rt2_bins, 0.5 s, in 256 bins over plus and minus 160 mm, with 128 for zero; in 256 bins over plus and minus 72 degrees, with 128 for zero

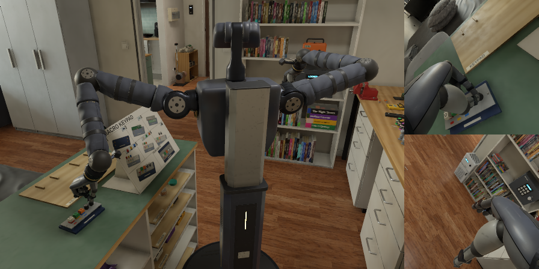R 461 -402 288, 0 0 -100, 100 0 0, 96, tips 15 -12 123, 21 106 124, 4 106 125, -13 107 122, -28 104 102. L -48 574 58, 0 1 -100, -53 -85 -1, 0, tips 15 -39 123, 17 -52 125, 6 -44 65, -9 -40 58, -21 -41 52. Base. Camera -983 264 714, 90 -12 -41, -14 -99 -2

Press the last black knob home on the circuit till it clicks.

0 128 128 128 128 128 128 0 128 128 128 128 128 128 128 128 128 128 128 128 128 128 128 106 139 180 128 128 128 182 127 150 130 127 105 130 128 128 133 128 128 135 128 129 133 128 128 128
